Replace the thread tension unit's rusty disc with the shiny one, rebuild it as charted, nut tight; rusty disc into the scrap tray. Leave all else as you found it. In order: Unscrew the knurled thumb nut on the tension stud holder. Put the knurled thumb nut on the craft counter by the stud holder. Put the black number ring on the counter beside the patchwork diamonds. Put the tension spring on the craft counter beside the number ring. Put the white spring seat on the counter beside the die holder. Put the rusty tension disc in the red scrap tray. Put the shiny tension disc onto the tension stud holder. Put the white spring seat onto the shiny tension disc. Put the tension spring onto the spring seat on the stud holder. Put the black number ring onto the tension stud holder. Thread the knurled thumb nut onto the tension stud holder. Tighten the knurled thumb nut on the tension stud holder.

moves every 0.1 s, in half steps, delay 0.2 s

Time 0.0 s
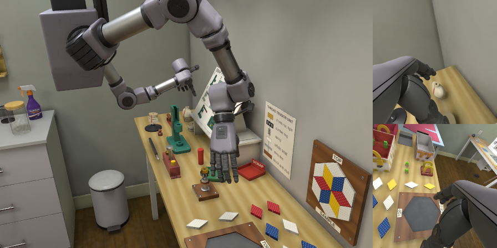C522 R536617464521597512475517405096t515488623i526605624m505606625r484606622l460602603e502496463 L505624683535592516530505405096t515512623i526395624m505394625r484394622l460398603e426609617

hold
R500494500 L500494500
R500482500e500482500 L500482500e500482500
R500466500e500466500 L500466500e500464500
R502452500e498454498 L500452500e500456500
R500448500e495452497 L500448500e502456502
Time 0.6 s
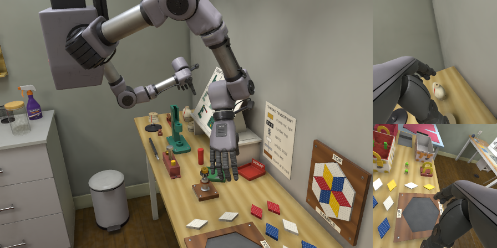C522 R536614464521597512475517405096t515488623i526605624m505606625r484606622l460602603e502495463 L505622683535592516530505405096t515512623i526395624m505394625r484394622l460398603e427608617

R500454500e498456498 L500454500e502458502
R500458500e500458500 L500456500e500458500
R500462500e500460502 L500460500e500458500
R500468500e505464503 L500468500e498460498
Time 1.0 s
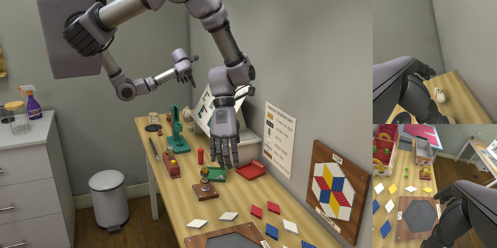C522 R536605464521597512475517405096t515488623i526605624m505606625r484606622l460602603e501484462 L505612683535592516530505405096t515512623i526395624m505394625r484394622l460398603e427599618

R500480500e507476507 L502482500e496470499
L500496500
hold
hold
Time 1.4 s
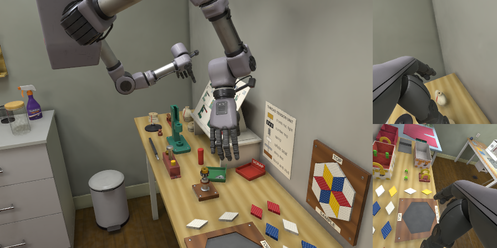C522 R536598464521597512475517405096t515488623i526605624m505606625r484606622l460602603e502477463 L505605683535592516530505405096t515512623i526395624m505394625r484394622l460398603e426591617

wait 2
R500500500m500497500
Rm500480498r501487501l501497502
Rm500453483r503461494l505476506
Rm500445459r505440468l511445493
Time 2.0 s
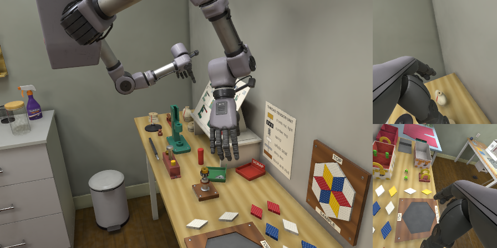C522 R536598464521597512475517405096t515488623i526605624m505606625r484606622l460602603e502477463 L505606683535592516530505405096t515512623i526395624m505394625r484394622l460398603e426590617

Ri500499500m500462454r503450451l512441464
Rm500485468r501477454l507465452
hold
Ri500501500l500500489
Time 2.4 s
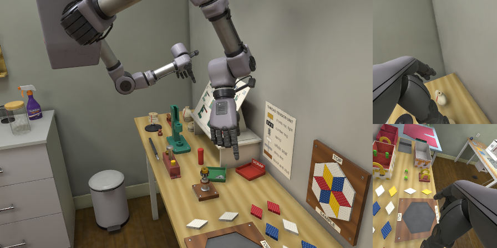C522 R536598464521597512475517405073t515488623i526605625m505546587r489544592l472546595e502477463 L505606683535592516530505405096t515512623i526395624m505394625r484394622l460398603e426590617

Rt500501500i500498501m500500499r500500497l500501496
R503506506508500497500t500504501i499491501
R506514513517502493500t500507501i499488501
R510520523530504489500t500509501i499488500
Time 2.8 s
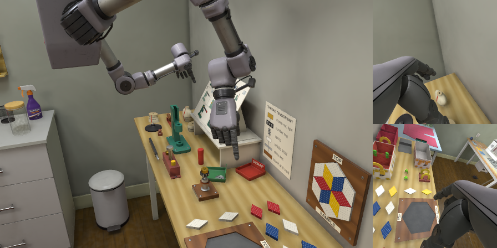C522 R536598464521597512475517405071t515488623i526605624m505543575r489540567l473537562e502477463 L505606683535592516530505405096t515512623i526395624m505394625r484394622l460398603e426590617

R516524532542504482500t500510500i499490495
R523522537548506475500t500510498i499490491
R528516542556508470500t500511493i499491487
R529504539559510467500t500511488i499491488
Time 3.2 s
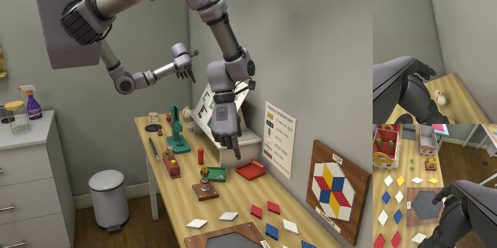C522 R539602470530591531475538411052t515498624i524588625m505543574r489540566l473538559e500480457 L505605683535592516530505405096t515512623i526395624m505394625r484394622l460398603e426590617

R531492537561512465500t500510486i499491493
R531478527557514464500t500510491i500496498
R532468519556516462500t500506496i500497500
R528460509556518460500i500498500
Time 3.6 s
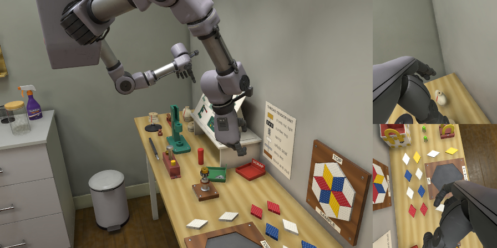C522 R546602479551562560483575437031t515513613i523575610m505543574r489540566l473538559e494486443 L505606683535592516530505405096t515512623i526395624m505394625r484394622l460398603e426590617

R524454496552520458500t500502499i500499499
R515452483548522459500t500505499i499496499m500500499r500500499l500500499
R509450472548524461500t500502500i500499500m500501500r500499500l500499500
R503452461546528463500t500502500i500497500m500500499r500500499
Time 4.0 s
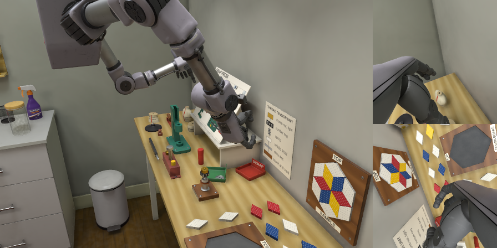C522 R553593482571518568502596472023t515519609i523572610m505543574r489540566l473538559e483495429 L505605683535592516530505405096t515512623i526395624m505394625r484394622l460398603e426590617

R498456452543530468500t500499500i500501500m500500501r500500501
R488464443543532470500
R481470440542530474500
R475478437541532479500
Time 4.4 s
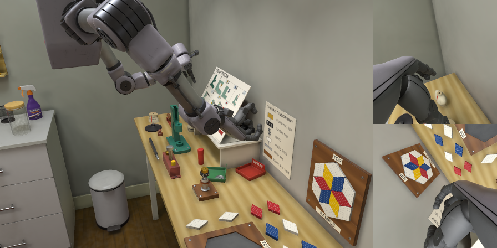C522 R555581473583478551525597502019t516522608i523570609m505544574r489540565l473537559e471506419 L505605683535592516530505405096t515512623i526395624m505394625r484394622l460398603e426590617

R466486435541532481500e422562473
R462496436542530484500e417566478
R456504437545530488500
R453514441543530492500
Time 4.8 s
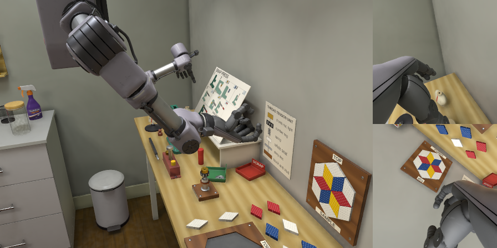C522 R550575459586453520543587523021t515521608i523571609m505544575r489540566l473537559e457517413 L505605683535592516530505405096t515512623i526395624m505394625r484394622l460398603e426590617

R452522446544528494500
R449532454544526496500
R448540458547524500500
R447546467547522502500
